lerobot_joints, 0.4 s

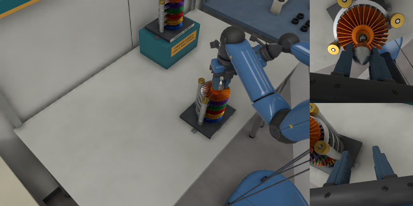R joints -2 -11 108 24 -58 145, 502 -123 187, 60 37 -71, 52 -85 0, 43. L joints -23 14 98 0 -113 167, 477 45 231, 0 0 -100, -59 -81 0, 33. Torso joints 845. Base. Camera 179 725 1004, 43 -45 -78, -73 -68 -1
{"right_j1.pos": -2.0, "right_j2.pos": -11.0, "right_j3.pos": 107.5, "right_j4.pos": 24.2, "right_j5.pos": -58.1, "right_j6.pos": 145.1, "right_grip.pos": 45, "left_j1.pos": -23.1, "left_j2.pos": 14.3, "left_j3.pos": 98.4, "left_j4.pos": 0.2, "left_j5.pos": -112.8, "left_j6.pos": 167.4, "left_grip.pos": 35, "t1.pos": 844.7, "forward.pos": 0.0, "left.pos": 0.0, "turn_left.pos": 0.0}

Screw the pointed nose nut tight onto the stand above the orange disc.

{"right_j1.pos": -2.0, "right_j2.pos": -10.9, "right_j3.pos": 107.5, "right_j4.pos": 24.2, "right_j5.pos": -58.1, "right_j6.pos": 145.1, "right_grip.pos": 45, "left_j1.pos": -23.4, "left_j2.pos": 16.0, "left_j3.pos": 95.6, "left_j4.pos": 0.2, "left_j5.pos": -111.8, "left_j6.pos": 167.6, "left_grip.pos": 1, "t1.pos": 844.7, "forward.pos": 0.1, "left.pos": 0.0, "turn_left.pos": 0.0}
